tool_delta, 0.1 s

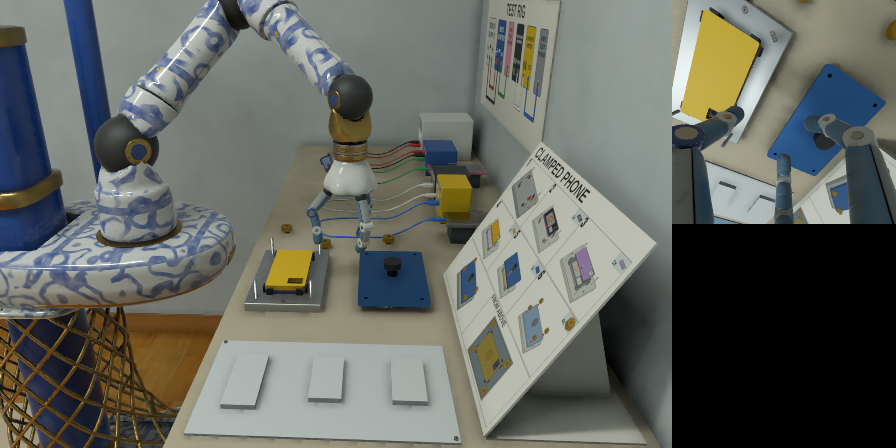R 22 411 927, 0 100 0, 100 0 -6, 69, tips 0 -58 146, 30 17 147, -30 17 147. Base. Camera 505, 0 38 92, 100 1 0

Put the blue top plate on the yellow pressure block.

R499546501499500500496t500507500i499499500m501499500 B500500500
